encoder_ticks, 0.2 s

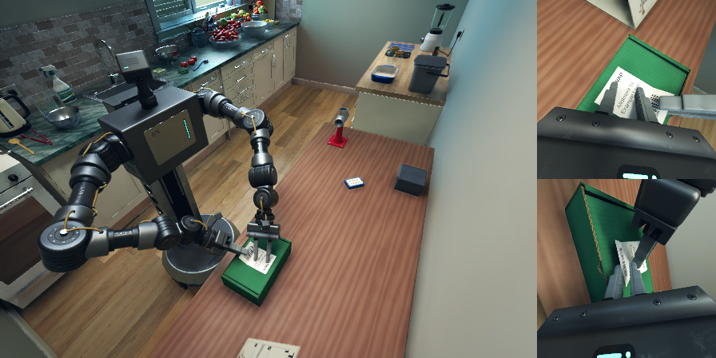R joints 94 44 -117 114 -13 -36 -149, 630 -163 96, 73 41 -54, 57 6 82, 12. L joints 95 -6 -117 56 -25 13 -78, 695 -142 91, 31 -61 -73, -90 -43 -3, 31. Torso joints 715. Base. Camera 990 -463 883, -44 57 -69, 81 58 -4
3119,2544,720,3348,1903,1635,348,12,3130,1985,721,2684,1761,2200,1156,31,715,0,0,2048

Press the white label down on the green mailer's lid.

3119,2544,720,3349,1903,1634,348,12,3128,1981,718,2679,1759,2200,1155,31,715,0,0,2048
